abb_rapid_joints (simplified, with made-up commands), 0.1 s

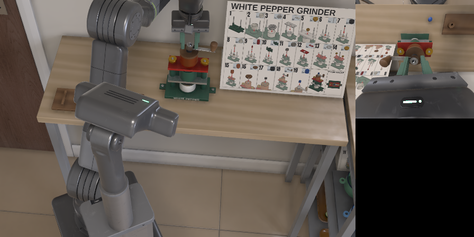R joints 45 34 71 0 75 -21, 395 -422 216, 0 0 -100, 41 91 0, 31. Torso joints 467. Base. Camera -630 86 1372, 54 -25 -80, -41 -91 1
MoveAbsJ [44.5,34.0,71.1,-0.1,74.9,-20.6], v10, fine, tool0;
g_MoveTo 30.6;
Set_torso [467.3];
Set_base [0.0,0.0,0.0];

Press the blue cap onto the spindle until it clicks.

MoveAbsJ [44.4,33.5,70.3,-0.1,76.2,-20.5], v50, fine, tool0;
